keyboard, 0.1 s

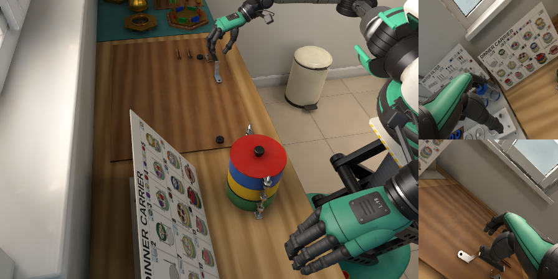R 51 663 1030, -26 96 -11, -91 -28 -31, 32, tips 15 24 124, 24 71 125, 6 71 125, -10 41 66, -22 39 60. L 195 487 232, 0 100 0, 98 0 18, 96, tips 15 12 123, 21 -106 124, 4 -106 125, -13 -107 122, -28 -104 102. Base. Camera 802, 2 74 67, 100 -2 0

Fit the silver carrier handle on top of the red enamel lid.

R> a2 f7 w15 e1 j1
